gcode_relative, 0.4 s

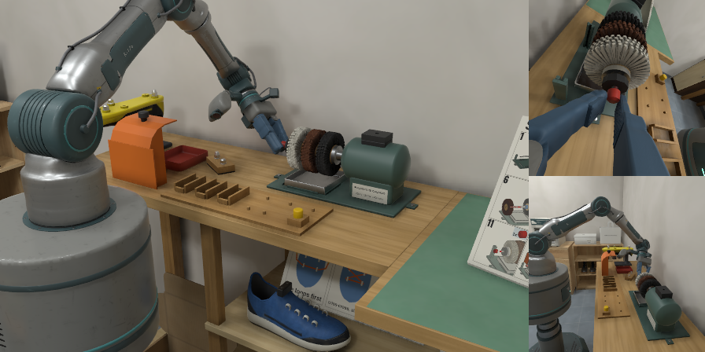R 624 -32 81, -16 -76 -63, -97 -1 25, 17. Base. Camera -480 -954 569, 70 62 -37, 65 -76 -3

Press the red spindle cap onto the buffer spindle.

G91 G1 X0.1 Y-7.3 Z0.7 A0.0 B0.0 C0.0 S0.0
